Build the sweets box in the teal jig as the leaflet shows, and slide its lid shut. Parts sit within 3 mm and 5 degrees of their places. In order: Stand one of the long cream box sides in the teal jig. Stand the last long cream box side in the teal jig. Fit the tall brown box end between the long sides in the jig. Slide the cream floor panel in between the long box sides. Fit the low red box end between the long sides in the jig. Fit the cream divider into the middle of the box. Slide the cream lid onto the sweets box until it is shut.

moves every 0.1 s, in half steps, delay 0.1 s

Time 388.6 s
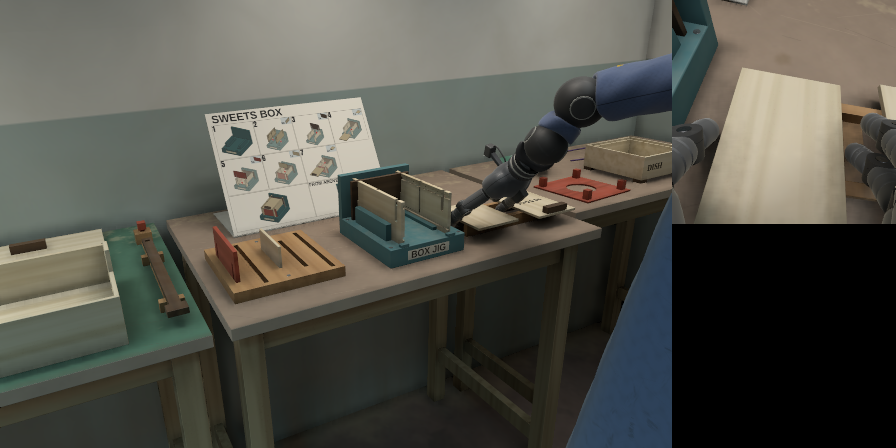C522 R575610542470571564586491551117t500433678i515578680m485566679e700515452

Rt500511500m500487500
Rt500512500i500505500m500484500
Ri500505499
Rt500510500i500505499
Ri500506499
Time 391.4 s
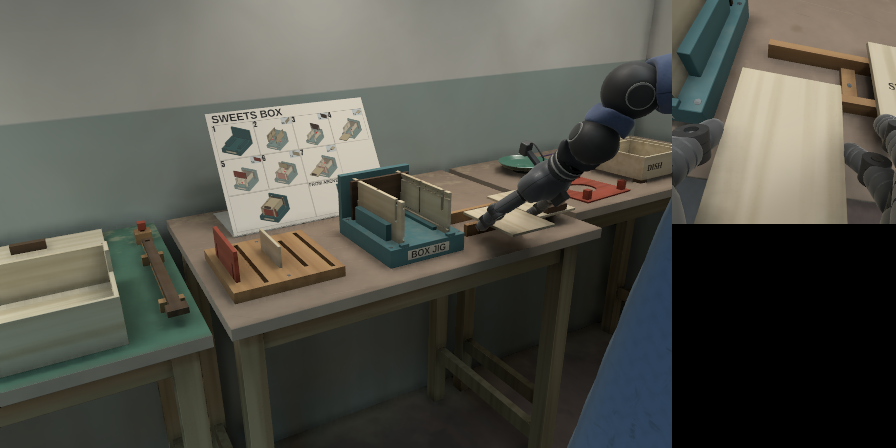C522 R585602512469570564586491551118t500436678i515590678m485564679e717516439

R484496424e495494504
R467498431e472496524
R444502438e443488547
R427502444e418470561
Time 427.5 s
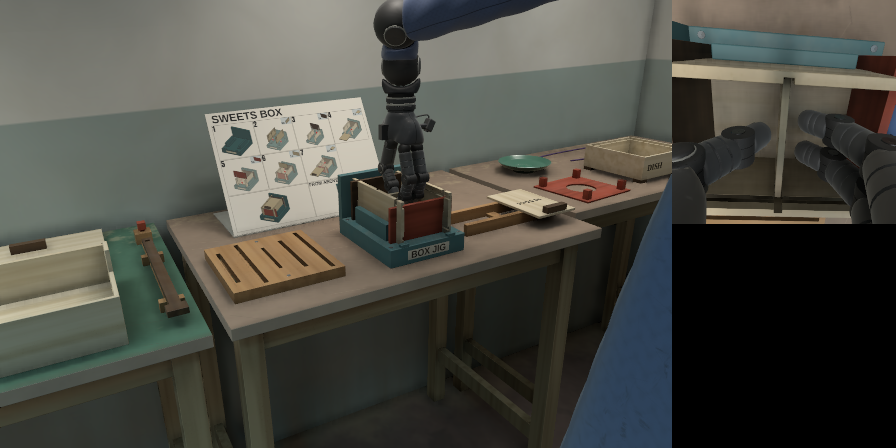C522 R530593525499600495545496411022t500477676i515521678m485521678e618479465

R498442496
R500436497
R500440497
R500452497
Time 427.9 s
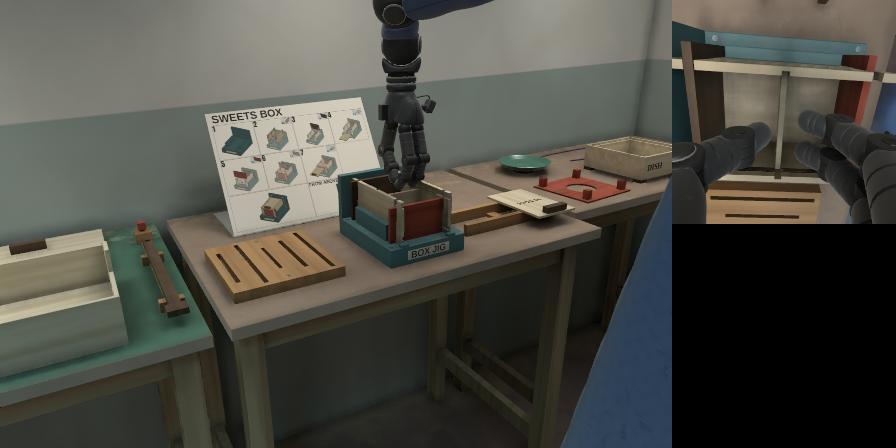C522 R530584525499600496545496411022t500477676i515521678m485521678e617474462

R498472499
hold
hold
hold
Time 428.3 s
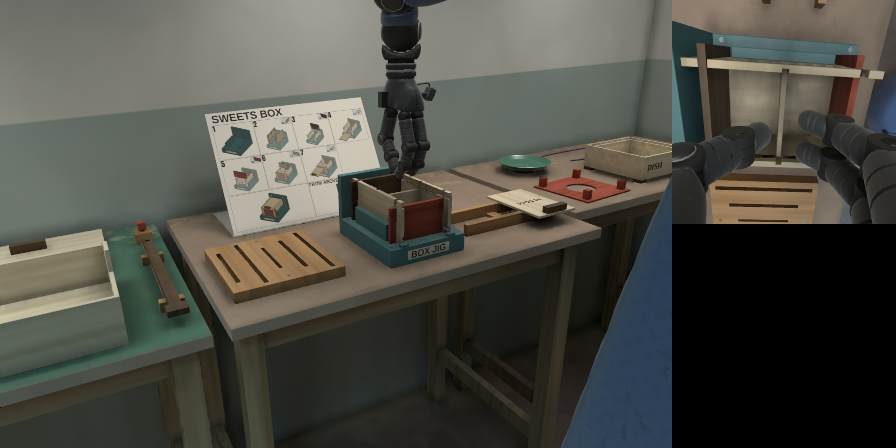C522 R530577525499600495545496411022t500477676i515521678m485521678e616471460

hold
hold
R501496496
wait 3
R512488501503492502500t500491500i500509500m500510500
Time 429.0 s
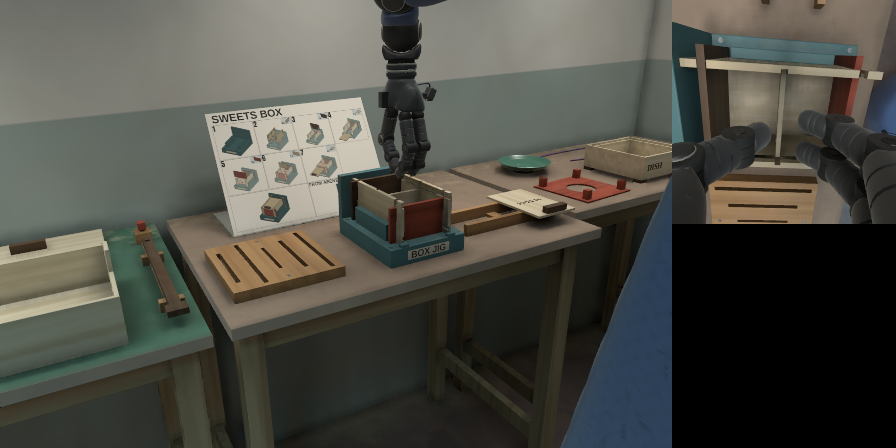C522 R530577525499600496545496411022t500477676i515521678m485521678e617471460

R528482509508482503500t500483500i500518500m500518500
R554486518515470506500t500475500i500525500m500525500
R572502523521458508500t500473500i500528500m500528500
R589514528525450506500t500472500i500528500m500528500e624520500
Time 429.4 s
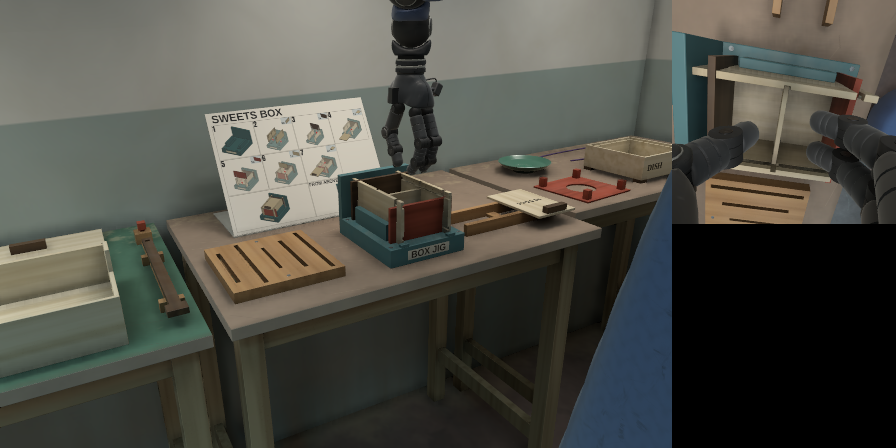C522 R536576528497600501556502417052t500462676i515536678m485536678e625468459

R593522532529446504500t500475500i500528500m500529500
R597528534532444504500t500480500i500524500m500524500
R598528532533444502500t500485500
R601528532534446498500t500489500e621524475
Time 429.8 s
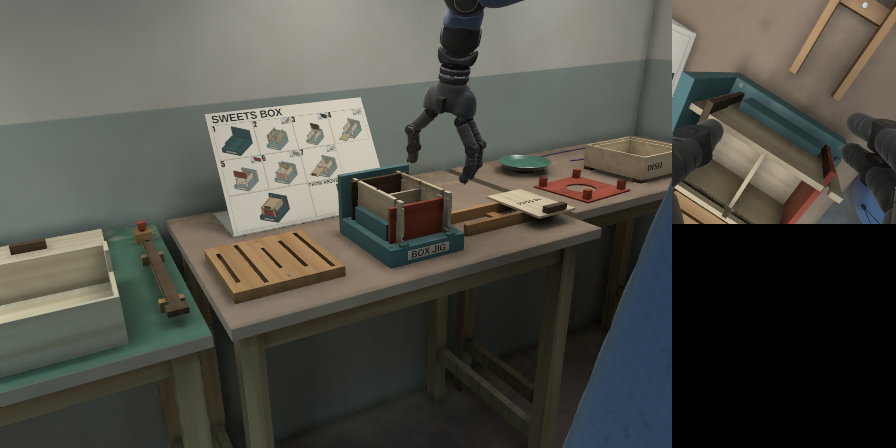C522 R554580535490598518582519446116t500431677i515569679m485570679e651471457

R601528535536446495500e616526471
R601530535539446491500e614536470
R601530535538448489500t500501500e617546467
R601530535540448487500t500501500e613552464
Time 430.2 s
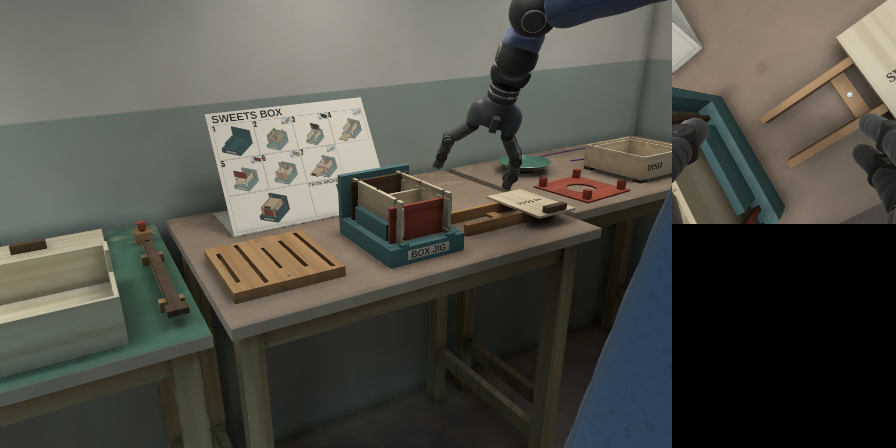C522 R575587544482591536596524488134t500420677i515576678m485576678e677476451

R601530535541450485500
R599530534542452484500e615578458
R598532532541456481500e615600458
R583532529536464482500e602610463
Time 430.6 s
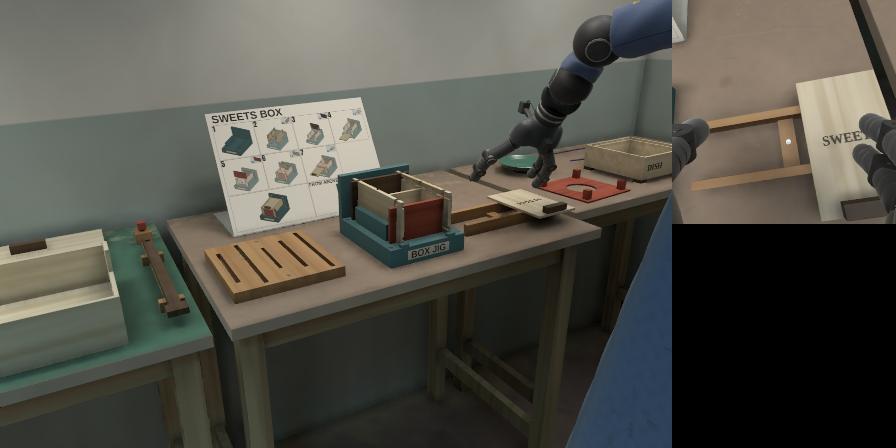C522 R596593552474581553595511530133t500421677i515576678m485576678e701488442

R565532523528472486500e580604469
R542528514520482490500e553582479
R521520505511492496500e527552490
R506508499e512528497
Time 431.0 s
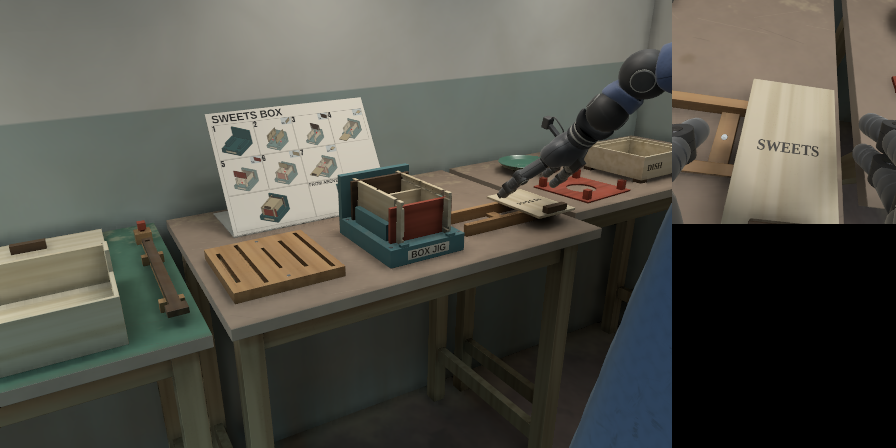C522 R610600558469572562586493550133t500421677i515576678m485576678e717507436

R501500498503500500500
hold
hold
hold
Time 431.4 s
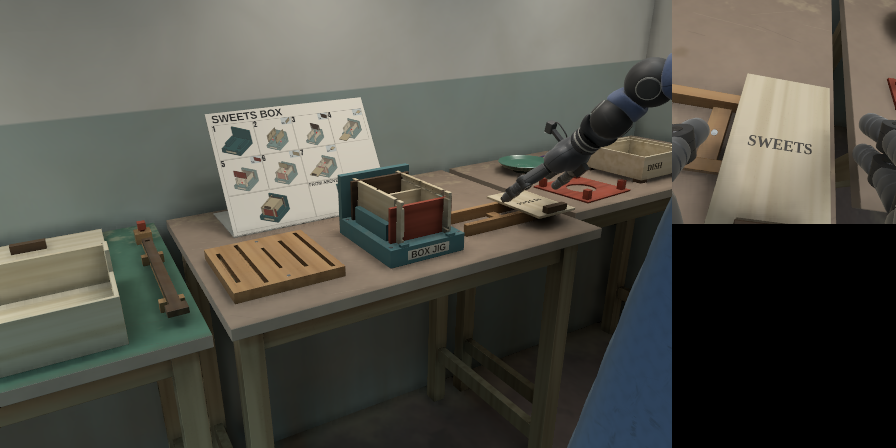C522 R612602558469571564586491551133t500421677i515576678m485576678e719511435

hold
R497496498
R496496499
hold
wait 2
